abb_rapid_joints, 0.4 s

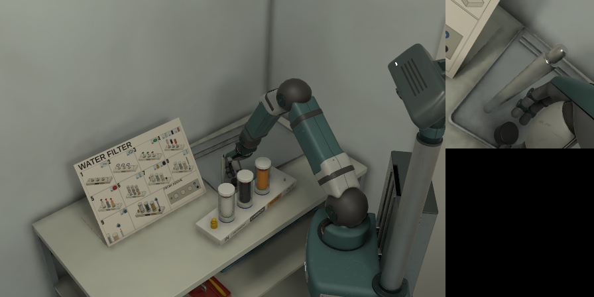R joints 50 45 104 5 2, 429 -416 40, -10 16 -98, 61 -77 -19, 40, tips 15 20 124, 24 74 125, 6 74 125. Torso joints 691. Base. Camera 204 1141 1378, 14 -78 -61, -99 -16 -1
MoveAbsJ [50.1,44.8,103.7,5.2,2.0], vmax, fine, tool0;
g_MoveTo 39.8;
Set_thumb [15.2,19.5,124.3];
Set_index [23.7,74.4,125.4];
Set_middle [6.2,74.2,124.9];
Set_torso [690.8];
Set_base [0.0,0.0,0.0];

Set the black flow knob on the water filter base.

MoveAbsJ [50.1,46.8,103.3,3.7,2.0], vmax, fine, tool0;
g_MoveTo 40.1;
Set_thumb [15.5,19.1,124.3];
Set_index [23.7,74.8,125.3];
Set_middle [6.2,74.1,124.9];
